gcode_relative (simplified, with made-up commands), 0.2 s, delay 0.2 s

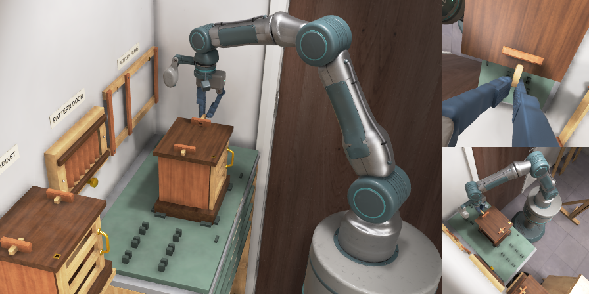R 619 -3 243, 0 0 -100, 91 41 -1, 9. Base. Camera -259 1067 967, 51 -68 -52, -78 -62 5

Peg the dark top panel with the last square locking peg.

G91 G1 X-0.7 Y1.6 Z0.0 A0.3 B-0.7 C0.0 S0.0
